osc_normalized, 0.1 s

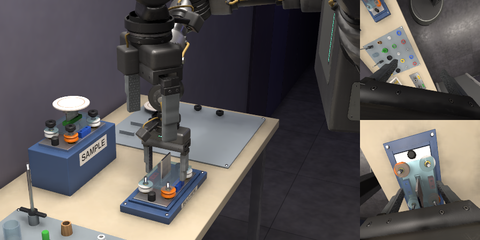R 472 -78 60, 0 0 -100, 96 -27 0, 83. L 419 360 400, 0 0 -100, -61 79 0, 110. Camera 267 1093 728, 13 -90 -41, -99 -15 1

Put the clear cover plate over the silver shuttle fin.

[0.000, 0.000, 0.000, 0.000, 0.000, 0.000, -0.78, 0.000, 0.000, 0.000, 0.000, 0.000, 0.000, -1.00]
